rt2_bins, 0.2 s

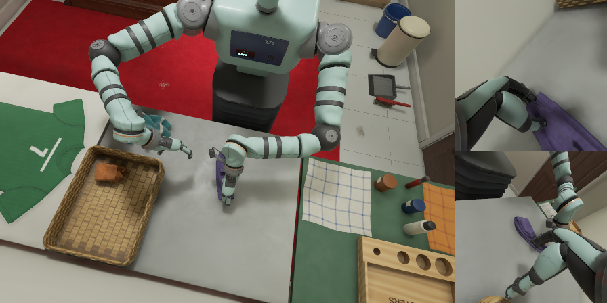R 489 -198 119, 1 0 -100, -18 98 0, 81, tips 13 -11 103, 18 87 105, 3 90 105. L 556 -2 15, 0 0 -100, -99 -12 0, 35, tips 12 -14 105, 18 -63 106, 3 -62 106. Base. Camera 798 -2 883, -42 -3 -91, -20 98 6

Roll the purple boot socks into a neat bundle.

0 128 128 128 128 128 128 0 128 128 128 128 128 128 128 128 128 126 128 128 128 128 128 175 128 127 128 128 131 128 128 131 128 128 128 128
